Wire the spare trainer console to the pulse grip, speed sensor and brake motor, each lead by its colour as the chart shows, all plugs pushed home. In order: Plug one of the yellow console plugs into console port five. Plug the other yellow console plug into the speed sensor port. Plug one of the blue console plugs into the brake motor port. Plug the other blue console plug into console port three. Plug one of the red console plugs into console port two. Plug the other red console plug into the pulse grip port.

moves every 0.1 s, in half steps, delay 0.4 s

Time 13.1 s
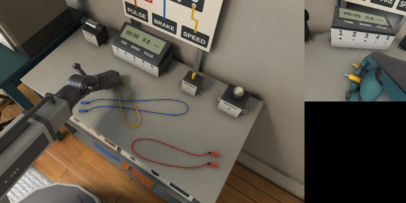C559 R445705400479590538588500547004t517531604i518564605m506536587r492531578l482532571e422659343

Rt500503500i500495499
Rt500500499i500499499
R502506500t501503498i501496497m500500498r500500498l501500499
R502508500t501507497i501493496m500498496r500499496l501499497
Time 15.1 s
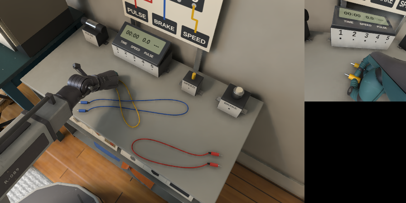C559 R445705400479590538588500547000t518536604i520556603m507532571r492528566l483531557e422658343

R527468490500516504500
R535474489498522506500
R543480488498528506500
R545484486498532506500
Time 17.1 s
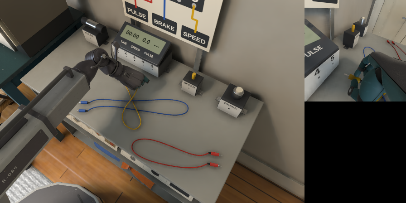C559 R484695394520591537586501449000t518536605i520556603m507532571r492529565l483531557e438651364

hold
R509502507
R517504513500502500500
R519504516
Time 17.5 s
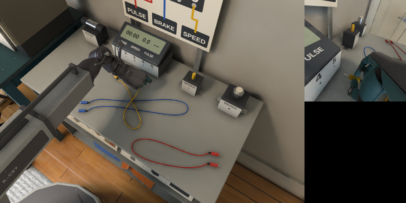C559 R486697395522591535584500446000t518536605i520556603m507532571r492529565l483531557e439652367

R517502513500502500500
R515502511500502500500
R513502509500502500500
R511502507
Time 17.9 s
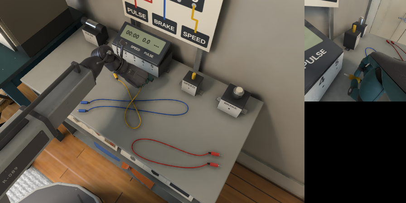C559 R489697397523591535584500446000t518536605i520556603m507532571r492529565l483531557e441652370

R509502507
R507502507
R505502506
R505504506
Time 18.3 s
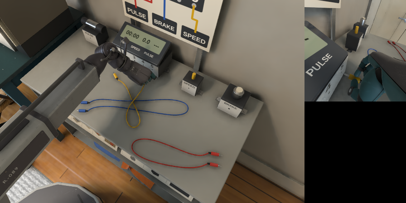C559 R492697400523591535583500445000t518536605i520556603m507532571r492529565l483531557e444652373

R506504504
R504502502
hold
hold
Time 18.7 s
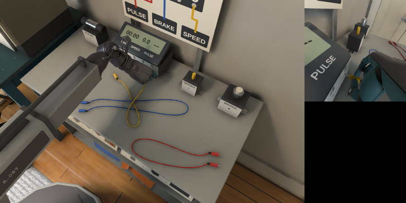C559 R493697401523591535583500445000t518536605i520556603m507532571r492529565l483531557e445652374

hold
R504504502t502518487i503484488l501500501
R505504506t503522483i504480484r499500498
R507502509
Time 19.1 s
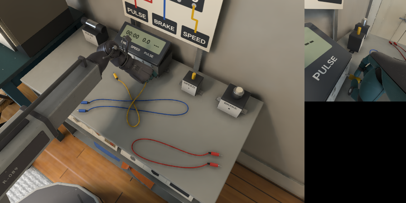C559 R493697401523591535583500445000t517536605i520556603m507532571r492529565l483531557e445652375

R509502511t504523483i505480483
R509504513
R511504513
R511506515
R513506517
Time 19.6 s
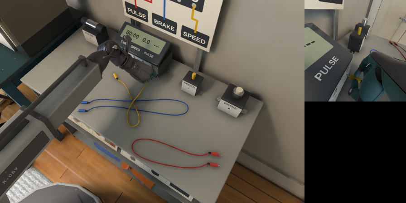C559 R493697403523591535583500445000t517537605i519556603m507532571r492529564l483531557e445652376

R511506515
hold
R507506509
hold
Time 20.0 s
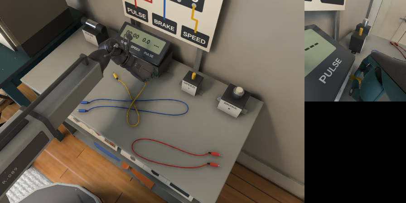C559 R494696404523591535583500444000t515537605i519556603m507532571r492529564l483531557e446652378

hold
R504506500
R500506494
R500504494
R500504496
hold
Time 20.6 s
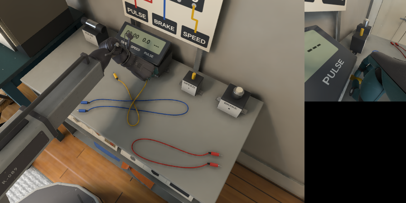C559 R494696405523591535583500444000t515537605i519556603m507532571r492529564l483531557e446652378

hold
R502502498
hold
hold
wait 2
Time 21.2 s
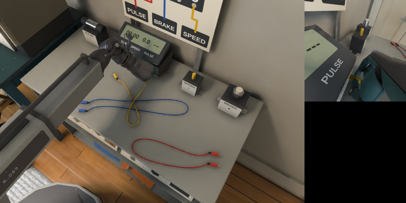C559 R494696404523591535583500445000t516537605i519556603m507532570r492529564l483531557e446652377

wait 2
R502502498
Rt503517489i504485489r500500499l501500500
R500504496t501505497i501495497l501500500
Rt500499500i500501500r499500500l500500501
Rr499500500l500500501
R502506496t500499499i500501500r500500499
Rt500499499i500501500r500500499
Rt499497499i499503501l501500500
Rt499493501i498509502m500500505r500500503l500500502
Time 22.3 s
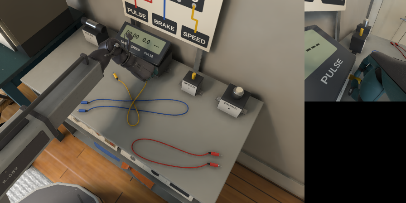C559 R494696404523591535583500445000t516535605i519557603m507532571r492529565l483531557e446652377

Rt499489500i498512502m500501507r500501506l500500508
Rt501493501i499508501m500500509l500500506
Rt501499499i500502500m499503509l500501508
Rt501503499m499503508r500501503
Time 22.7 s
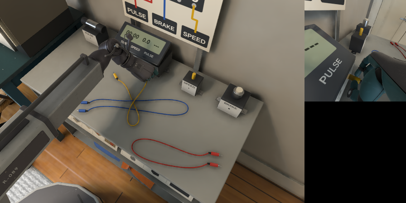C559 R494697403523591535583500445000t516531605i518561604m507532572r492528566l483531557e446652377

Rr500501503
Rm500501503r499501503
R500500498m500501502r499501503l500501502
R498494496r499501503l500501502
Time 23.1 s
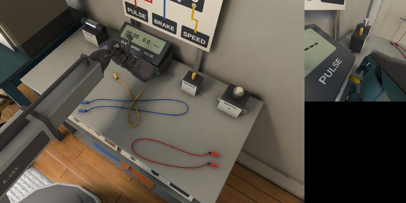C559 R494697404523591535583500445011t517526605i518568605m506535583r492530572l482531566e446652377

R493486491502500498500l500501502
R485474485504498498500r500500501
R476466480504496500500l500500501
R467466481504484502500
R461472483503472506500l501500501
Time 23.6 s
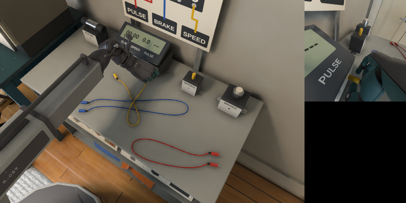C559 R494695403523591535583500445009t517528604i518568605m506536586r491531577l482532569e445651375

R461480487501466508500
R463486491499462510500
R462492493501458508500l500500501
R462498495501456506500
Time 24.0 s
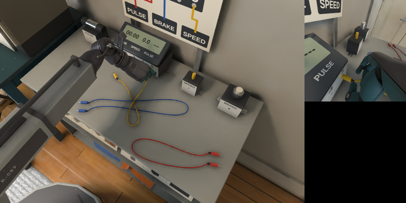C559 R487688399520590540588502452010t517528604i518568605m506536586r491531578l481532570e440644366

R462502497502456504500
R462506499502456502500
R462512499504456498500
R464516501504456496500
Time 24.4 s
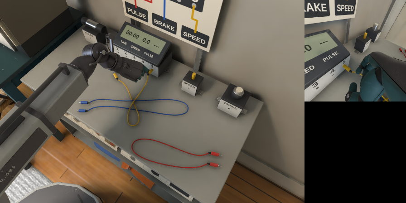C559 R477685398502590543598508480010t517528604i518568605m506536586r491531578l482532570e437640355

R464520503504458496500
R465526505504460494500
R467532505507464493500
R469536507504468494500
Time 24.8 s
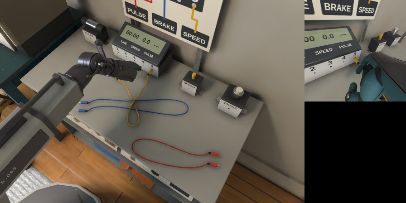C559 R468686397488590542599507514010t517528604i518568605m506536586r491531578l482532570e435642347

R477536508502476496500
R483536507500484498500
R492530505500492500500
R498522504500496502500
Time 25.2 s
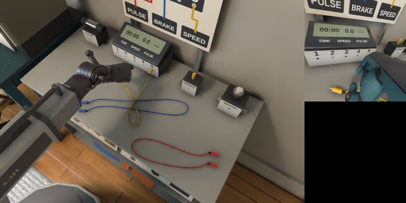C559 R460692399481590540591501542010t517528604i518568605m506536586r491531578l482532570e433649343

R500512502
hold
hold
R502504502500502500500
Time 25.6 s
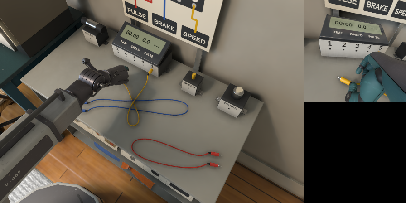C559 R456698400478590538586500551010t517528604i518568605m506536586r491531578l482532570e433654343

R497512514500508500500
R492522525498512500500
R492526523498508500500
R497526514
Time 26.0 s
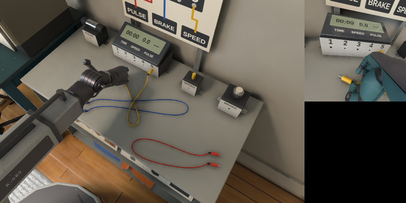C559 R456699401477590538586500551010t517528604i518568605m506536586r491531578l482532570e433654343

R500520504
R500514500
hold
hold
